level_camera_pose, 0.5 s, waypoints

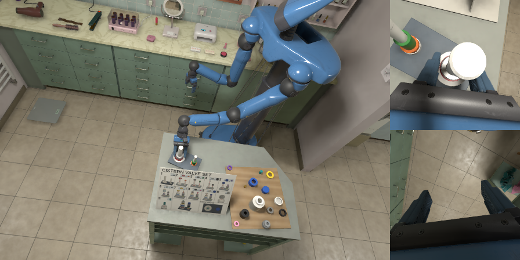R 172 1450 1373, 0 100 0, 50 0 -87, 94. L 104 1371 713, -3 79 -62, -100 -1 3, 53. Base. Camera 2287, 12 83 55, 99 -15 0
R543863593500600500550500413094 L526843428497579438400499503053 B500500500

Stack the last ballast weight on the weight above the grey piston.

L526839428498579438400500504053
